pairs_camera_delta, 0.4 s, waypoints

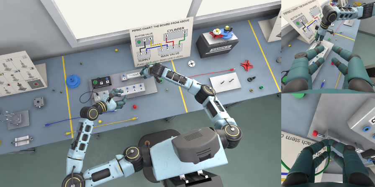R 33 -147 1312, -31 -6 95, -73 66 -19, 0, tips 19 -4 131, 19 7 132, -19 11 131, -19 -6 130. L -101 15 1048, 63 -36 69, 64 74 -20, 18, tips 19 17 131, 19 -17 131, -19 -17 131, -19 17 131. Base. Camera 1302, 0 -28 -96

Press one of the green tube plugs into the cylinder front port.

R: position x=-1 y=+1 z=+5 rotation rx=-1.0 ry=+1.0 rz=-0.3 thumb thumb_x=+0 thumb_y=+8 thumb_z=-4 index index_x=+0 index_y=-11 index_z=-6 middle middle_x=+0 middle_y=-12 middle_z=-5 ring ring_x=+0 ring_y=+10 ring_z=-4 | L: position x=+0 y=-2 z=+1 rotation rx=-0.3 ry=+0.0 rz=+0.0 grip=-1 thumb thumb_x=+0 thumb_y=+0 thumb_z=+0 index index_x=+0 index_y=+0 index_z=+0 middle middle_x=+0 middle_y=+0 middle_z=+0 ring ring_x=+0 ring_y=+0 ring_z=+0 | base forward=+0 left=+0 turn_left=+0.0
